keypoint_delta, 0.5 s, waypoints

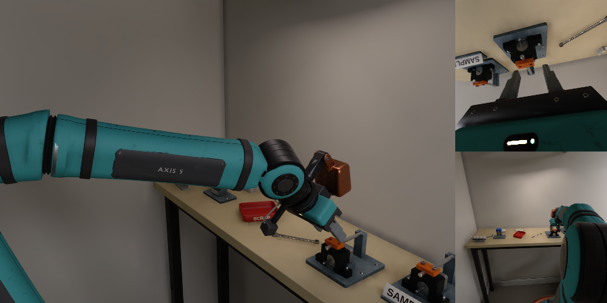R 204 431 791, 54 75 38, -57 0 82, 46. Camera 526, 0 31 95, 100 1 0

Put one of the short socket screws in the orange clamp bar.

R436471607456524515479523469
